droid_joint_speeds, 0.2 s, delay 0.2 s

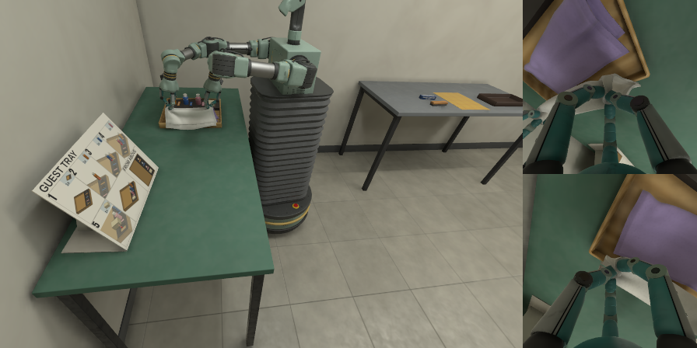R joints 90 9 -93 57 -128 97 26, 668 -60 119, 20 -3 -98, -97 11 -21, 12, tips 0 4 144, 16 11 144, -16 11 145. L joints 99 8 -103 107 -124 91 -114, 452 -37 120, 21 -3 -98, -97 11 -21, 7, tips 0 0 145, 13 -9 146, -16 -9 144. Torso joints 340. Base. Camera 560 1267 715, -25 -73 -64, -96 26 7

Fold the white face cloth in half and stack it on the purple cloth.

[-0.09, 0.31, 0.01, 0.26, -0.01, -0.12, 0.02, 1.00, 0.000, 0.000, 0.000, 0.000, 0.000, 0.000, 0.000, 0.000, 0.000, -0.10, -0.31, -0.04, -0.28, -0.03, -0.04, 0.07, 1.00, 0.000, 0.000, 0.000, 0.000, 0.000, 0.000, 0.000, 0.000, 0.000, 0.000, 0.000, 0.000, 0.00]
